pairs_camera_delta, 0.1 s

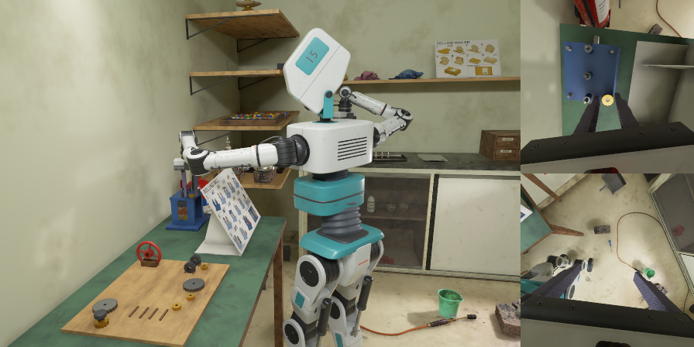R 430 -153 1894, 2 97 24, 78 -17 60, 128. L -316 93 1684, 2 97 24, 100 -3 4, 36. Base. Camera 659, -2 -97 -24

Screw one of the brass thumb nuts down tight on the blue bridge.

L: position x=+1 y=+0 z=+0 rotation rx=-0.6 ry=-26.7 rz=-6.7 | base forward=+0 left=+0 turn_left=+0.0
